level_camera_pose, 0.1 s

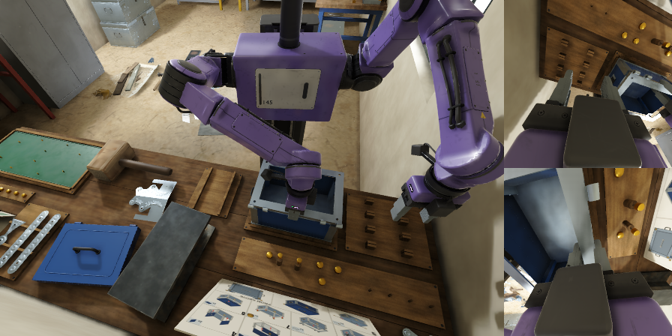R 96 627 332, 0 100 -1, -26 -1 -96, 24. L 351 522 261, 0 100 0, -100 0 10, 56. Base. Camera 765, -3 78 62, 100 4 0
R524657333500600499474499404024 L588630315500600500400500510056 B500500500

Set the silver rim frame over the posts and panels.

R524659333500600500474500404014
